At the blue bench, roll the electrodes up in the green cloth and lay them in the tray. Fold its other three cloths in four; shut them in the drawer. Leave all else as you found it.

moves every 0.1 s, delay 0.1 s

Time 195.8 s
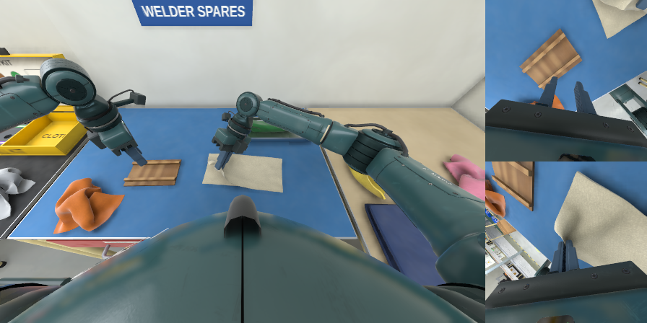C551 R480607328456582463563557553003e569565308 L429589322507600506564500424034e372542267 E500552

L521510497509500489503
L521510496509500489500
L521510496509500489500
L521510496509500489500
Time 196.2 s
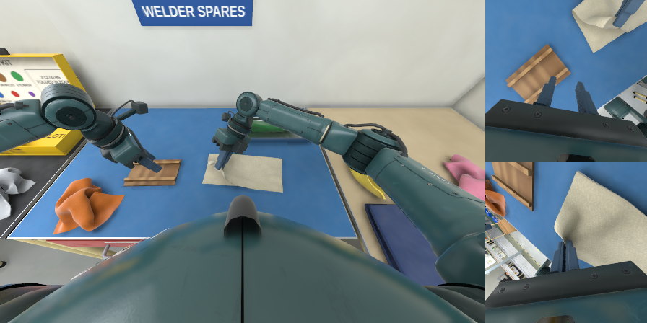C551 R480607328456582463563558552003e568565309 L438594321522596519565500424039e369543261 E500552

L520509496509500489504
L520509496509500488500
L520509496509501488503
L521509496509500489500
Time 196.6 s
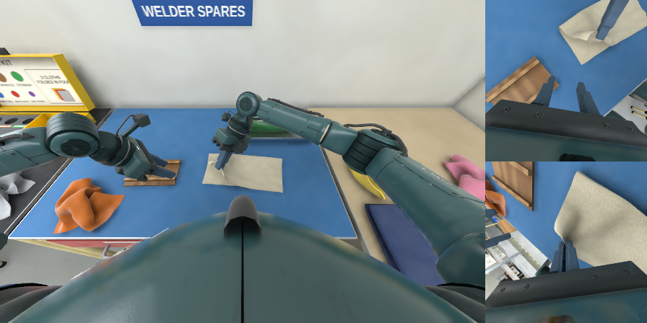C551 R480607328456582463563558552003e568565309 L447598319537588531565500424043e368544256 E500552

L521509496509500489500
L521509496509500489500
L519508496509500489504
L518508495508500490500
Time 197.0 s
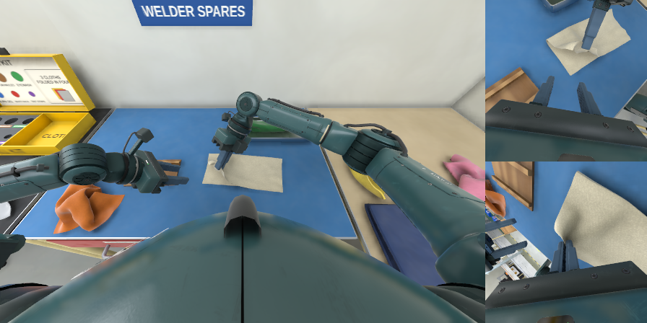C551 R480607328456582463563558552003e568565309 L456602318550576542565500424046e367546253 E500552

L515507496507500491500
L512505497506500493500
L508503498504500496500
L504501499
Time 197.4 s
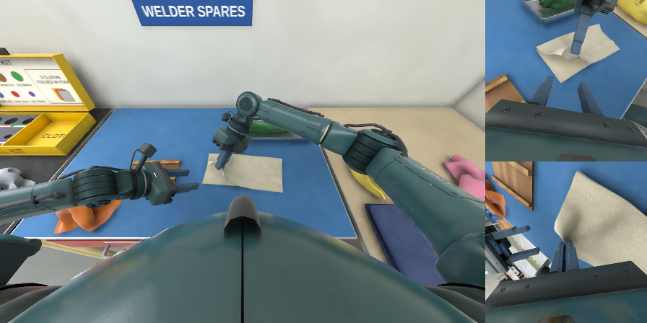C551 R480607328456582463563558552003e568565309 L462605316559563550565500424050e368549252 E500552

L501500500
hold
hold
R500499500499500501500 L501500501501500499500
R501498501498500503500 L503500502502500498500
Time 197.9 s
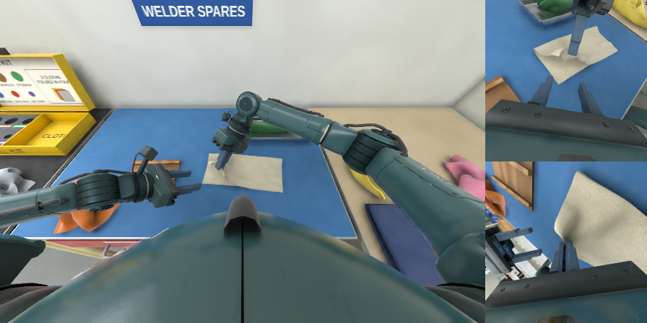C551 R480607328456582463563558552003e568565309 L463605316560562551565500424050e368550252 E500552

R502496502496500505500 L505500504502500497500e501502504
R502495502495500506500 L506500505503500496500e502503505
R502495501495500507500 L506500506503500496500
R502495501495500507500 L506501505503500496500
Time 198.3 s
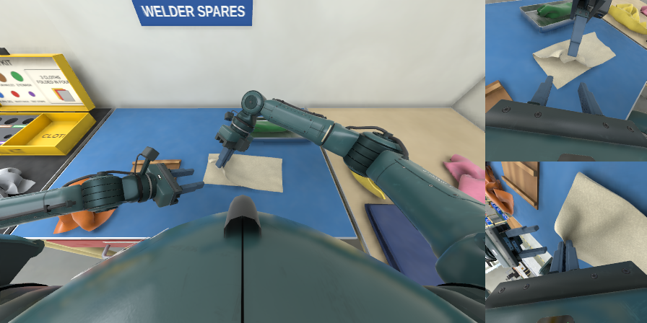C551 R481605328449575457557566548003e570567307 L466605318563556553565500424050e369552254 E500552

R502495502494500507500 L506500505503500496500
R502495502494500507500 L506500505503500496500
R502495502495500506500 L506500505503500497500
R502496502496500505500 L505500504503500497500
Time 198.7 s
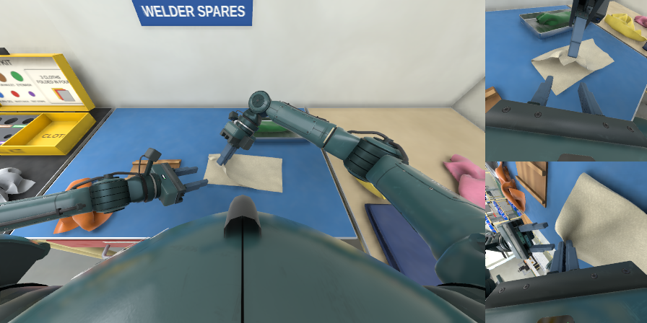C551 R482603329443567452551575543003e570569306 L468605320566551556565500424050e369554254 E500552

R502497501497500504500 L504500503502500497500
R501498500497500502500 L502500502
L501500501501500500500
L500499501501500500500
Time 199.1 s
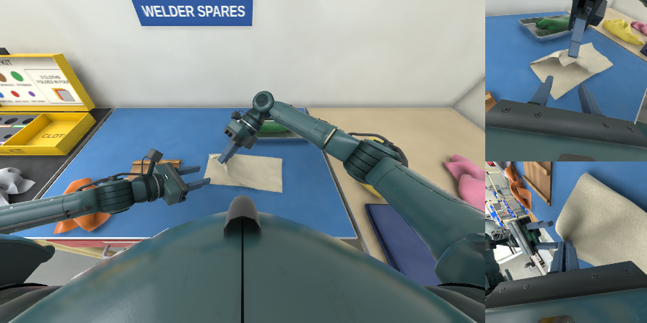C551 R482602329440562449547579539003e571570306 L470605321567547557564500424050e370557255 E500552

L500500500
hold
L500500500
hold
L502500503
L504501506499500501496
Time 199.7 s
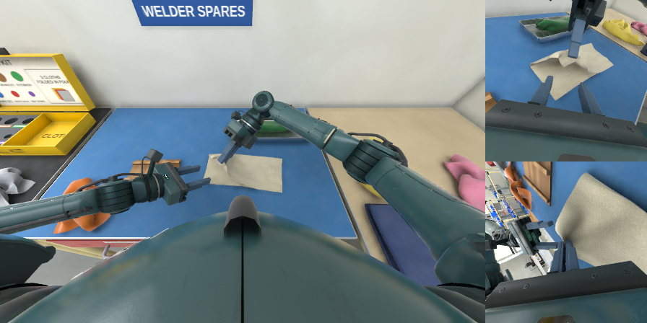C551 R482602329440562449548579539003e570570306 L470605321567547557564500424050e370557254 E500552

L506502509498500502500
R500500500500500501500 L508502511498500502494
L509503512498500502500
L510503511498500503500
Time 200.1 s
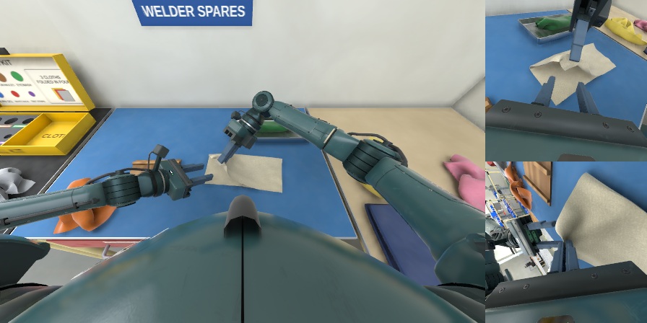C551 R482602329440561449547579539003e570570306 L472606325567549556564500424042e372559259 E500552

L510503511
L510503510499500501500
L510503509499500501500
L509502508499500501497
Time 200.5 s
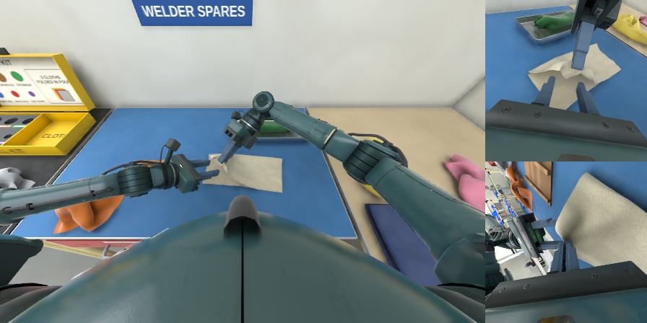C551 R482602329439561449547579539003e571570306 L477607330565553555564500424042e376562267 E500552

L507501506500500500497
L505501504
hold
L501500500500500500497
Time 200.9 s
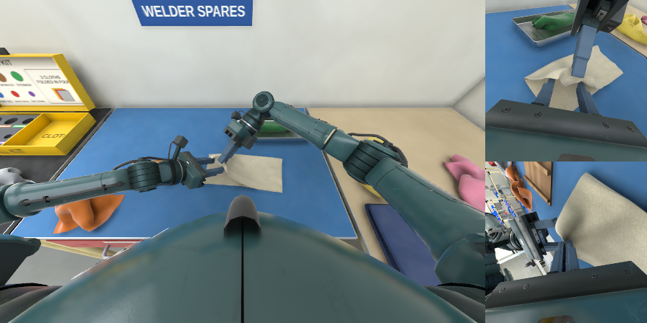C551 R482602329439561449547579539003e570570306 L480608332565553555564500423042e378563270 E500552

L500500500
hold
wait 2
L500500500500500500486
hold
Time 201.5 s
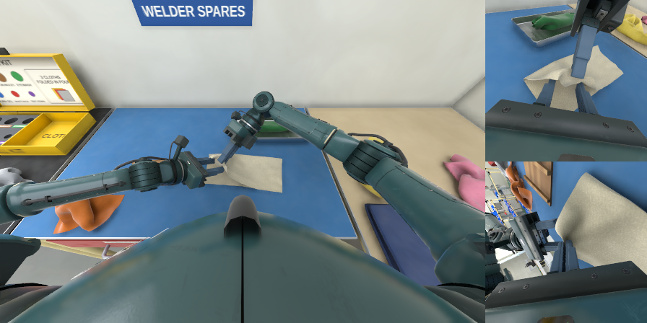C551 R482602329439561449547579539003e570570306 L480608332565553555564500423039e378564270 E500552

hold
hold
L500500500500500500490
L500500500500500500490
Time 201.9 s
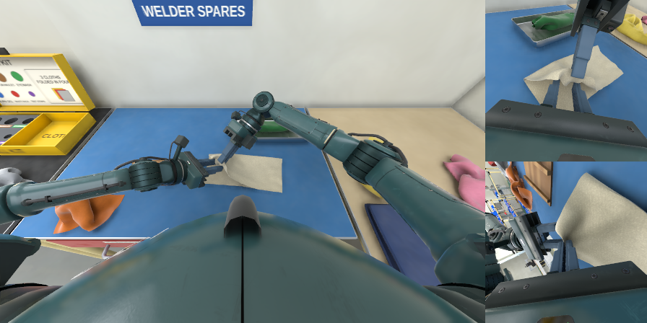C551 R482602329439561449547579539003e570570306 L480608332565553555564500424025e378564270 E500552

L500500500500500500492
hold
L500500500500500500504
hold
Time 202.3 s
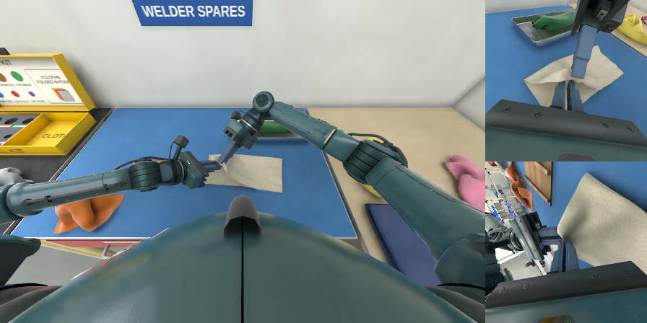C551 R482602329439561449547579539003e570570306 L480608332565553555564500424006e378564270 E500552

L500500500500500500495
L500499500500500500495
hold
hold
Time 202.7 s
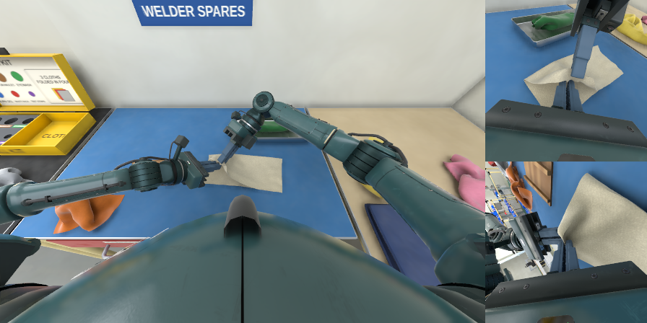C551 R482602329439561449547579539003e570570306 L480608332565553554564500423002e378564270 E500552

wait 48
R501500500500500499511
R502499501500500499515
R504496503
R506492506500500500503
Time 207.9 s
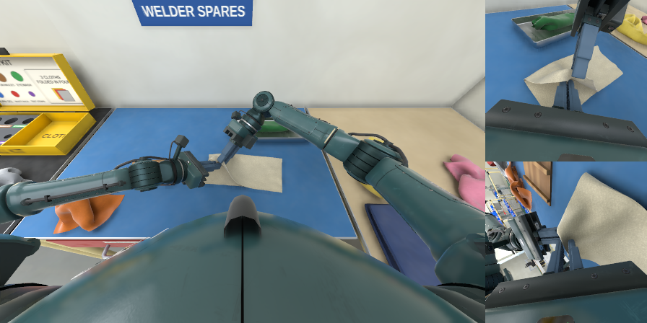C551 R483602330440562449547579539016e571570306 L480608332565553555564500423002e378563270 E500552

R508487508e504489504
R510483509 L500501499
R514483509502501498500 L498501498499500502500
R517486507503503495503 L495501496498500503500
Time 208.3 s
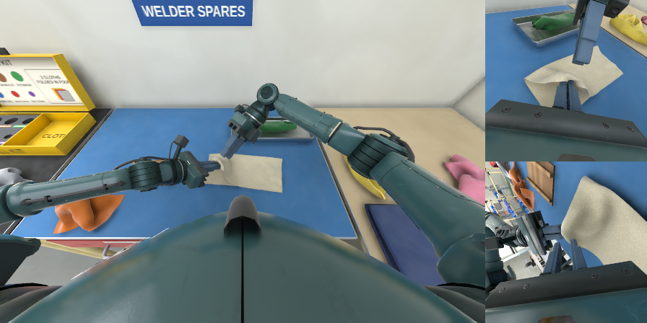C551 R487596333440562449548579539019e573565307 L480608332565553554564500424002e378563270 E500552

R519491505505505491500 L492502494496500505500
R519497503506505488500 L490504492494500507500
R519499502506506488500 L490504492494500507500
R519499502506506487500 L490504492494500507500
